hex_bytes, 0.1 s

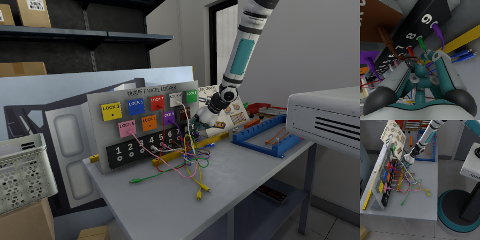R 47 291 837, -55 75 36, 38 61 -70, 24, tips 0 17 121, 15 -5 146, -15 -20 75, 12 -15 97, -15 -5 146. Base. Camera 386, -2 27 96, 100 7 0

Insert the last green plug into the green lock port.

7237947418307A274DCCA800800800800800800800800800800800800800800800800800800
